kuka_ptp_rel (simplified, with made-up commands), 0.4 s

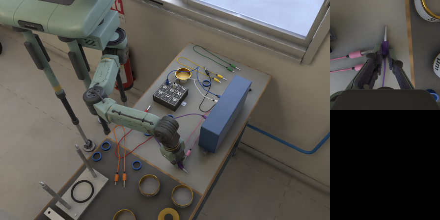R joints 82 99 -78 70 95 -94 17, 688 -449 920, 18 -2 -98, -45 -89 -7, 13. Torso joints 589. Base. Camera 808 -895 1963, -20 54 -82, 95 31 -3

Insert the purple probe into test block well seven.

PTP_REL {A1 -0.83, A2 2.27, A3 2.39, A4 -3.02, A5 1.29, A6 -3.10, A7 -0.73}
GRIP(0.4)
